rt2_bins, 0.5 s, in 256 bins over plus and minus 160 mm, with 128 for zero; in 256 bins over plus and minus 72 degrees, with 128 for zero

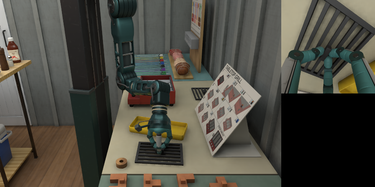R 295 -240 25, 0 0 -100, -16 99 0, 9, tips 0 -18 152, 9 5 149, -9 5 149. Base. Camera 473 -1065 627, -27 88 -39, 96 28 -3

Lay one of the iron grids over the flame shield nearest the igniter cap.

0 128 128 133 128 128 128 255 128 128 128 129 127 129 127 127 129 128 128 128
